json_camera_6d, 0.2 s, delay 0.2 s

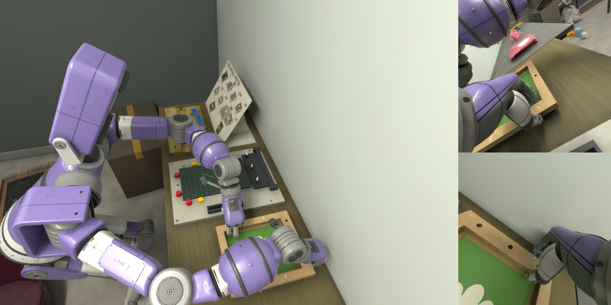R 240 336 773, 0 71 71, 96 -19 20, 27, tips 15 21 124, 21 63 125, 4 63 125, -12 63 122. L 3 262 847, 0 70 71, -24 -69 68, 19, tips 14 -28 124, 24 -61 126, 6 -61 125, -10 -43 56. Base. Camera 822, 0 -71 -71
{"right": {"position": [0.240, 0.336, 0.773], "rotation": [-0.273, -0.681, 0.680, 0.962, -0.189, 0.196], "gripper": 0.027, "thumb": [0.015, 0.021, 0.124], "index": [0.021, 0.063, 0.125], "middle": [0.004, 0.063, 0.125], "ring": [-0.012, 0.063, 0.122]}, "left": {"position": [0.003, 0.262, 0.847], "rotation": [-0.972, 0.165, -0.170, -0.237, -0.690, 0.684], "gripper": 0.019, "thumb": [0.014, -0.028, 0.124], "index": [0.024, -0.061, 0.126], "middle": [0.006, -0.061, 0.125], "ring": [-0.010, -0.043, 0.056]}, "base": [0.000, 0.000, 0.000]}

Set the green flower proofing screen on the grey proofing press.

{"right": {"position": [0.230, 0.286, 0.761], "rotation": [-0.272, -0.683, 0.677, 0.962, -0.192, 0.193], "gripper": 0.012, "thumb": [0.018, 0.051, 0.115], "index": [0.020, 0.048, 0.120], "middle": [0.004, 0.055, 0.122], "ring": [-0.012, 0.058, 0.120]}, "left": {"position": [-0.007, 0.212, 0.836], "rotation": [-0.973, 0.161, -0.165, -0.231, -0.691, 0.685], "gripper": 0.004, "thumb": [0.015, -0.056, 0.114], "index": [0.022, -0.047, 0.120], "middle": [0.005, -0.049, 0.120], "ring": [-0.010, -0.043, 0.056]}, "base": [0.000, 0.000, 0.000]}
